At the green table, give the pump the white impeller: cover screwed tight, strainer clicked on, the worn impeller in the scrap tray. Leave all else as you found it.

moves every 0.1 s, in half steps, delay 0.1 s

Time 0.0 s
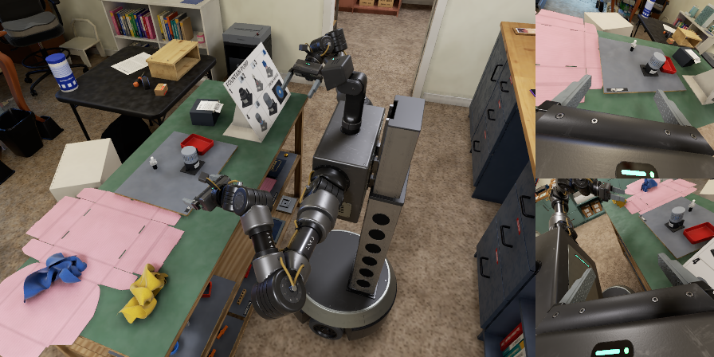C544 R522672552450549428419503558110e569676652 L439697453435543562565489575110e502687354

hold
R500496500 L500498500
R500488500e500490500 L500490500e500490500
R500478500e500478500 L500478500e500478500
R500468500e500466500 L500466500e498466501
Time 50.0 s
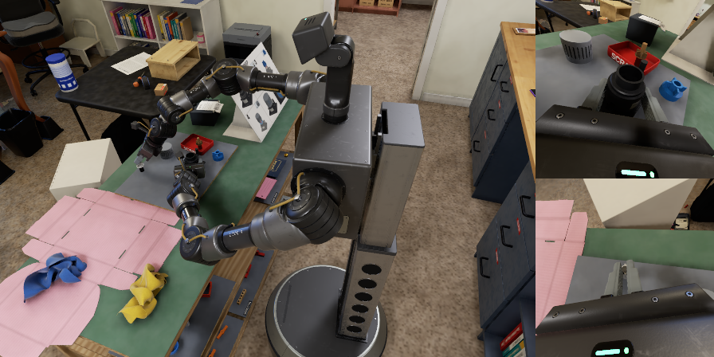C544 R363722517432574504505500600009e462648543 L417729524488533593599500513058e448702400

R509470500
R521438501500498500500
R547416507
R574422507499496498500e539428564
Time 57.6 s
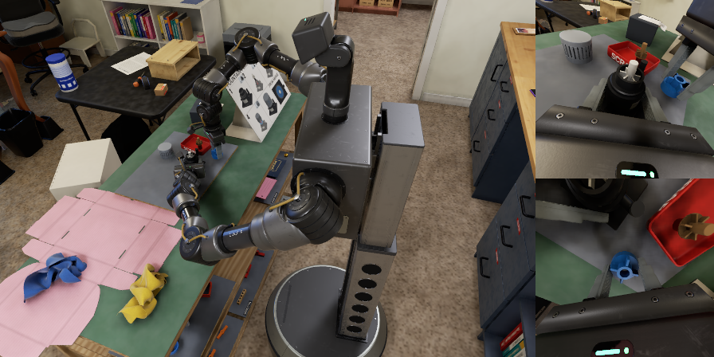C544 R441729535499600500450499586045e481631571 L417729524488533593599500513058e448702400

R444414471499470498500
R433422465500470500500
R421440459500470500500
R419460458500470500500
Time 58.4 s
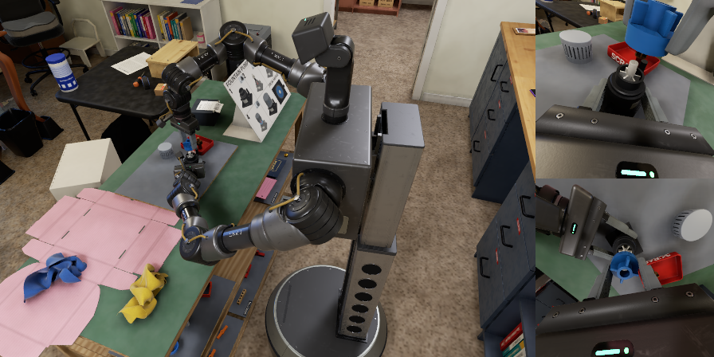C544 R418709522500600500421500561045e470619550 L417729524488533593599500513058e448702400

R498500501500386500500
R500502500500388500500e501494497
R500502500500426500500
hold
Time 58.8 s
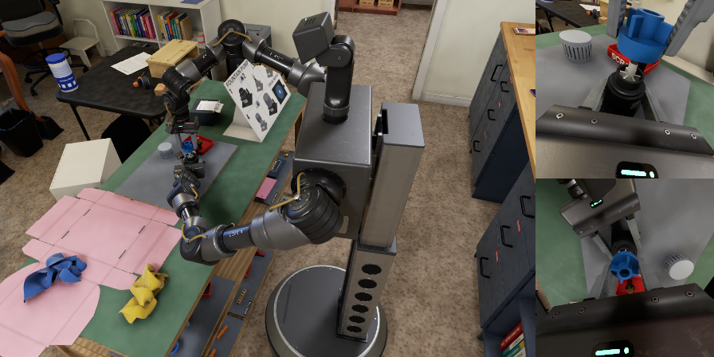C544 R417710522500600500400500495045e469616547 L417729524488533593599500513058e448702400

hold
R498500501500500500500
hold
hold
R500520500
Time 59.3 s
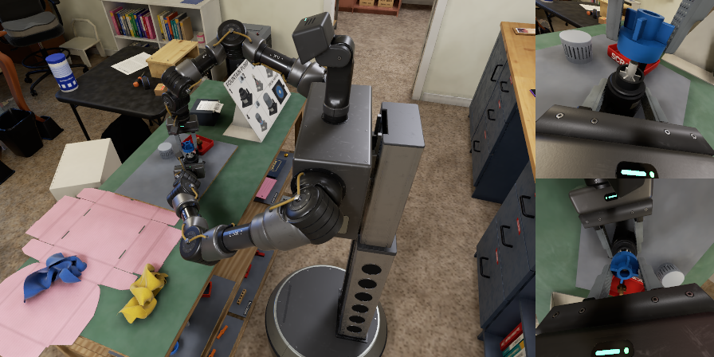C544 R417710522500600500402500482045e469616547 L417729524488533593599500513058e448702400

R500538500
R500544500
R498536501
R500528500
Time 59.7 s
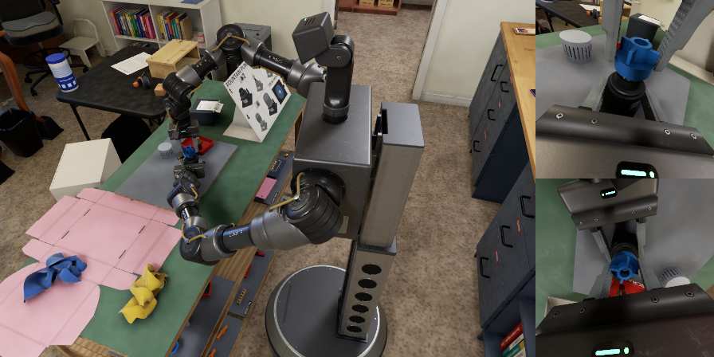C544 R417717522500600500402500482045e468621547 L417729524488533593599500513058e448702400

R500522500
hold
hold
hold
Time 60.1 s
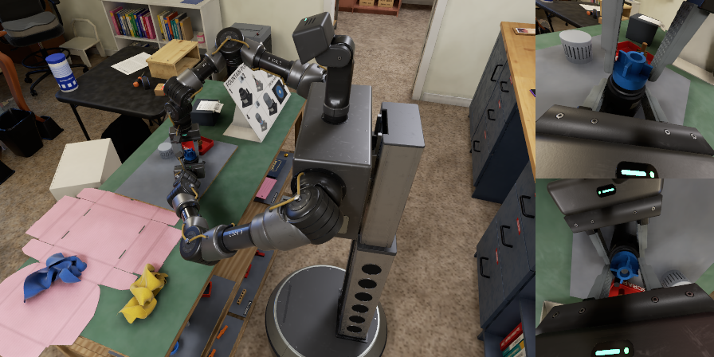C544 R417719522499600500402499482046e467623548 L417729524488533593599500513058e448702400

R501504502499546498500
R501506502499592498500
R501506502499618498500
R501506502499620498500
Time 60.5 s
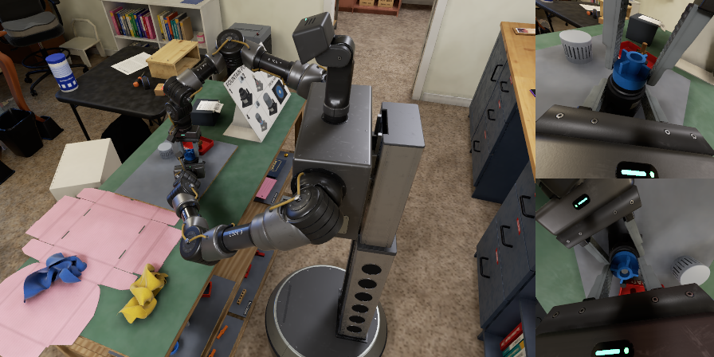C544 R417719522499600500402499521045e467625549 L417729524488533593599500513058e448702400

R501506502500622500500
R501506502500622500500
R501506502499620498500e499510503
R501506502500622500500
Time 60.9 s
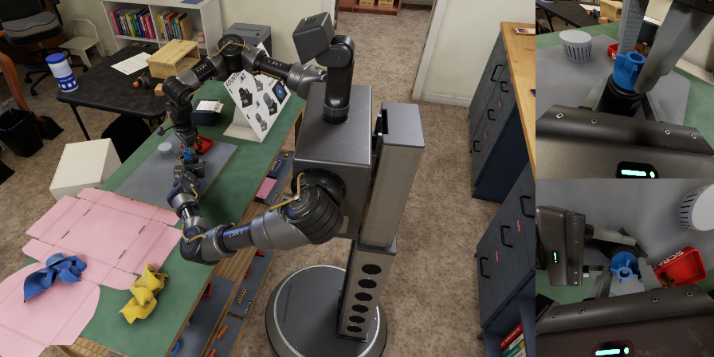C544 R417719521499600500449500586045e467630551 L417729524488533593599500513058e448702400

R500506500500622500500e499500498
R500506500500622500500e499500498
R500506500500620500500e497498495
R500506500499620498500e500504500
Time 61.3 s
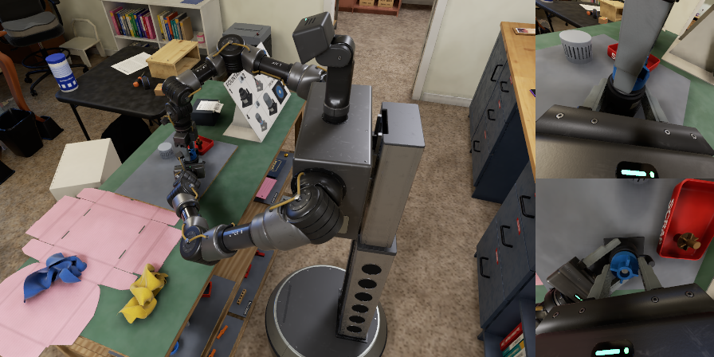C544 R417720521499600501530500595045e467630551 L417729524488533593599500513058e448702400

R500506500499622498500e499502498
R500506500500622500500e501502502
R498506501500622500500e500500500
R498506501500622500500
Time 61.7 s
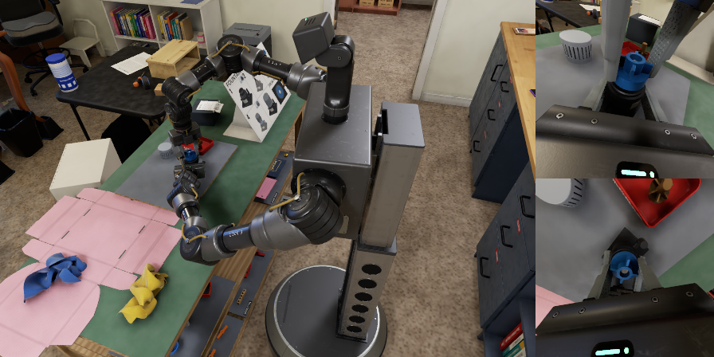C544 R417720521500600501591500542045e467630550 L417729524488533593599500513058e448702400

R498506501498620501500e502502504
R499506503498620501500e501498502
R499506503500622500500e500500500
R499506503500620500500e501502502
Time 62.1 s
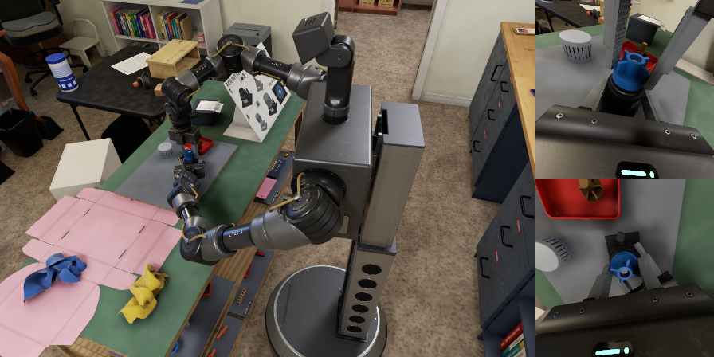C544 R417720521500600500592500461045e467630550 L417729524488533593599500513058e448702400

R499506503500620500500e501502502
R499506503500622500500e501502502
R499506503500622500500
R499506503500614500500e501512506
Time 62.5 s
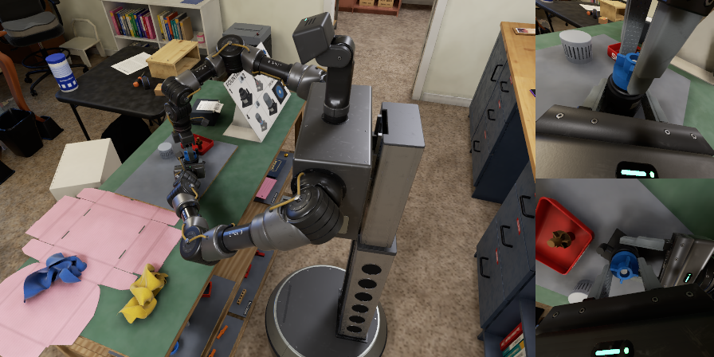C544 R417720521500600500533500406045e467630550 L417729524488533593599500513058e448702400

R499504503500574500500
R499504503502532499500
hold
hold
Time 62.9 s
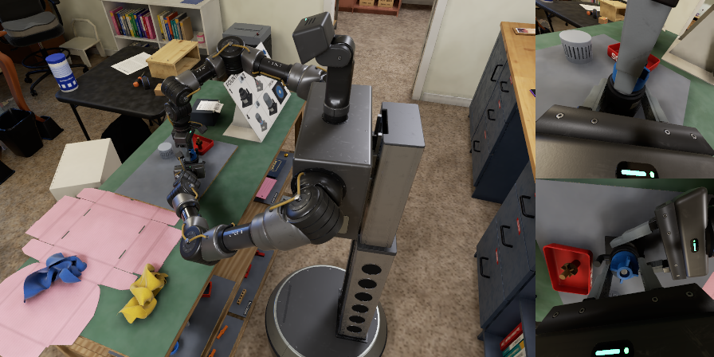C544 R417720521500600500491500400045e467631551 L417729524488533593599500513058e448702400

R499504503502500499510
R499504503500500500508
hold
hold
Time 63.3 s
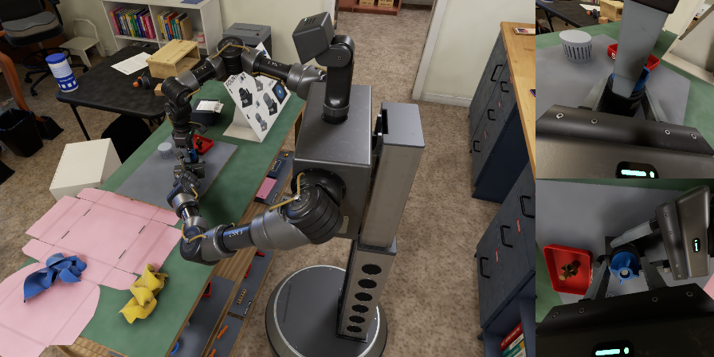C544 R417720522500600499491499400053e467632551 L417729524488533593599500513058e448702400

R500500500502492499500
R500500500502454499500
R500500500500412500500
R500500500500386500500
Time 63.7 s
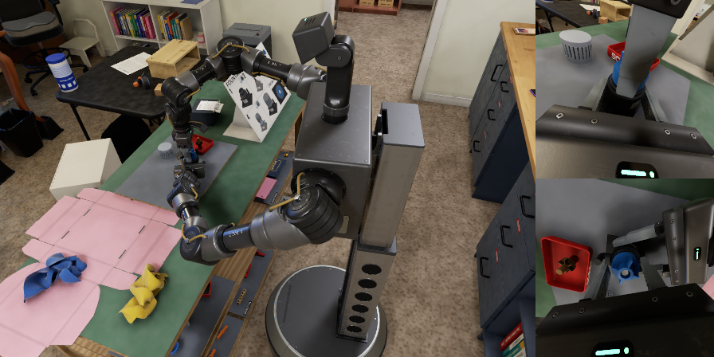C544 R417720522500600500511500401053e466631550 L417729524488533593599500513058e448702400

R503500501500382500500e500476491
R502500499500380500500
R500500500500380500500e501472488
R498500501500380500500
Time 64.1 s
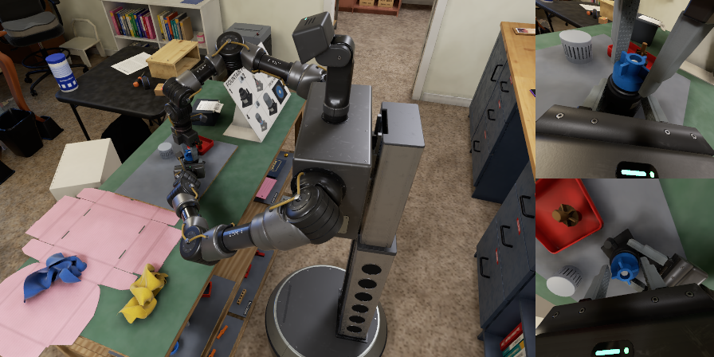C544 R417720521500600500580500440053e467627549 L417729524488533593599500513058e448702400

R498500501500380500500e501486493
R500500500500380500500e500500500
R500500500500382500500
R498500501500380500500e501500502
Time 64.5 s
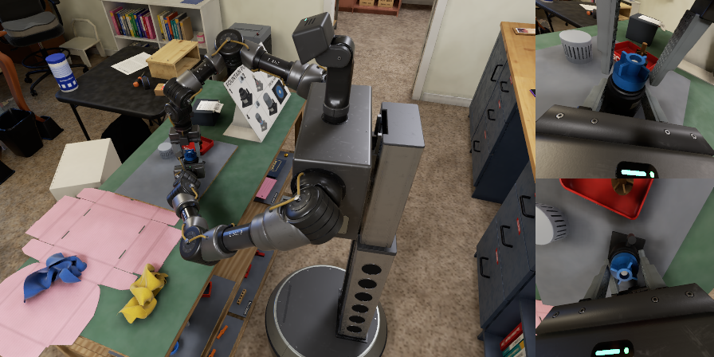C544 R417720521500600500598500519053e467624547 L417729524488533593599500513058e448702400

R498500501500380500500
R498500501500380500500e501500502
R500500500500380500500e503502505
R500502500500382500500
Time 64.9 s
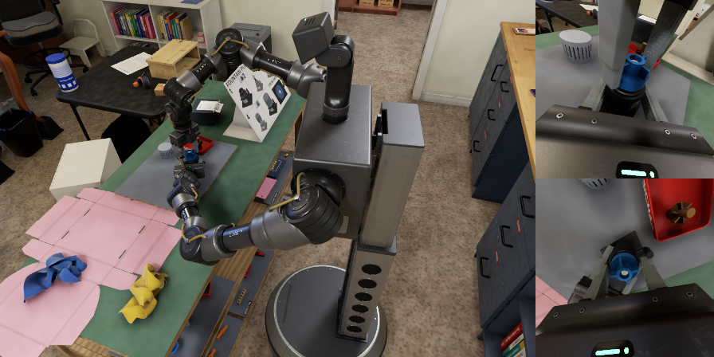C544 R417720521500600500552500585053e467623547 L417729524488533593599500513058e448702400

R498502501500382500500e501502502
R497498499500380500500e501502502
R500500500500380500500e499506503
R500500500500380500500
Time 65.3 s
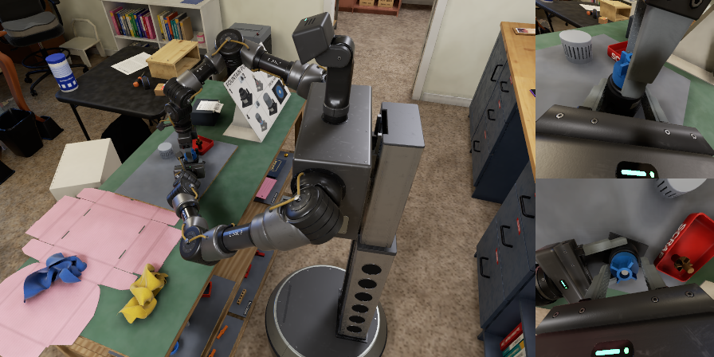C544 R417720521500600500472500596053e467624548 L417729524488533593599500513058e448702400

R500500500500382500500e500498500
R498500501500382500500e501502502
R499502503500380500500
R498500501500380500500e501502502
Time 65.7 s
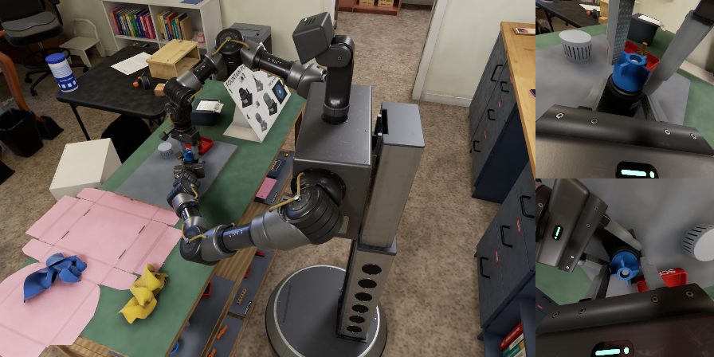C544 R417720521500600500410500544053e467624548 L417729524488533593599500513058e448702400

R499498498500388500500
R500502500500426500500
R500500500500468500500
hold
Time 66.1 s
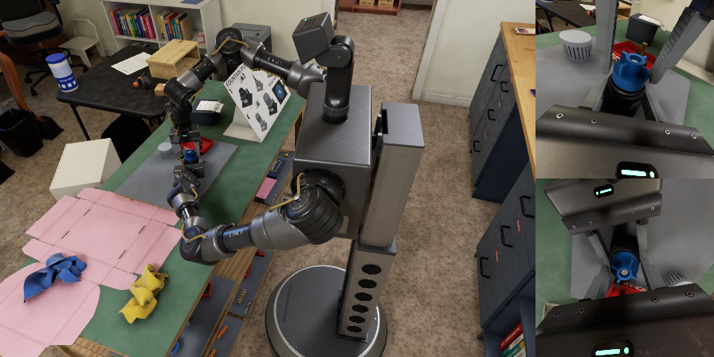C544 R417720521499600500402499482053e467623547 L417729524488533593599500513058e448702400

R500500500499500498481
hold
hold
hold
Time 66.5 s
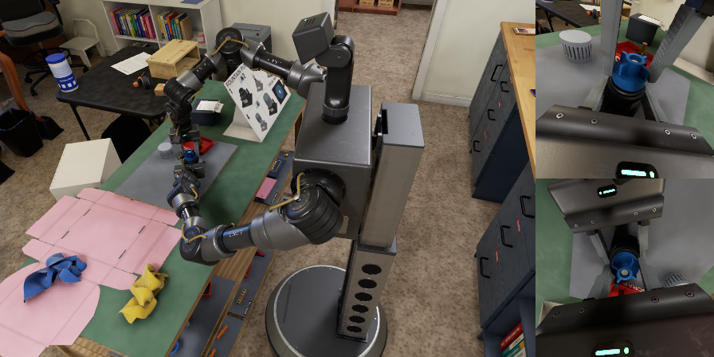C544 R417720521500600500402500481045e467622547 L417729524488533593599500513058e448702400

hold
hold
R501502502500546500500
R501502502500592500500
R501502502500616500500
